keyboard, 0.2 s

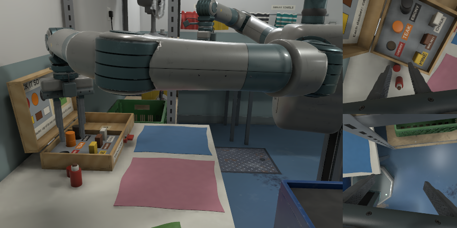R 146 208 1283, 0 100 0, 28 0 96, 128. L -277 316 769, 0 100 1, 88 -1 48, 43. Base. Camera 426, 0 31 95, 100 -1 0

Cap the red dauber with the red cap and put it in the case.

L> d1 f5 s13 e7
